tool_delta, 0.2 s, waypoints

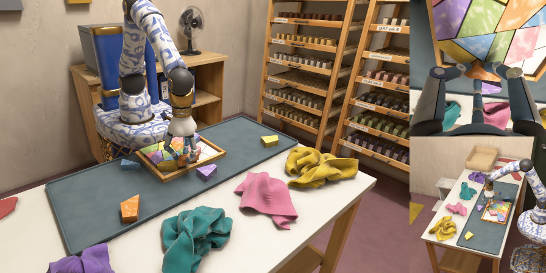R -74 468 733, -2 100 1, 96 1 29, 29, tips 0 -22 146, 18 11 146, -20 12 146. Base. Camera 531, 0 48 88, 100 1 0

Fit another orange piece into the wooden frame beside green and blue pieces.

R503498503500500500485t500504499i492497497m509497496 B500500500
